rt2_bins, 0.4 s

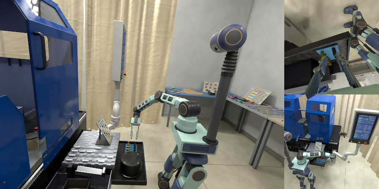R 386 -313 760, 2 71 -70, -100 2 -1, 36. Base. Camera 375 886 1514, -2 -96 -26, -100 0 9

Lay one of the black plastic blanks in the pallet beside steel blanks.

0 118 132 126 128 129 128 188 128 128 128
